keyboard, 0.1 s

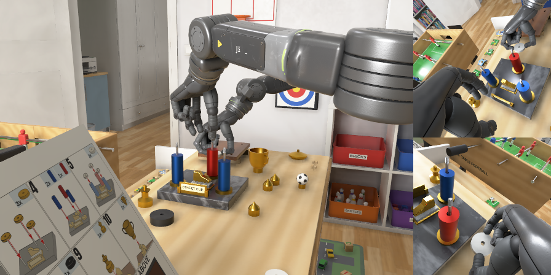R 22 318 1010, -1 94 -34, -100 0 1, 20, tips 16 21 106, 17 69 107, 6 43 71, -10 40 63, -21 39 56. L -6 185 768, 12 99 8, 53 0 -85, 44, tips 15 -17 124, 24 -77 125, 6 -76 126, -10 -40 66, -22 -39 59. Base. Camera 1125, 0 25 97, 100 0 0

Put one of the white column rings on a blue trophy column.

R> a9 r19 s10 x3 ring 0 1 0
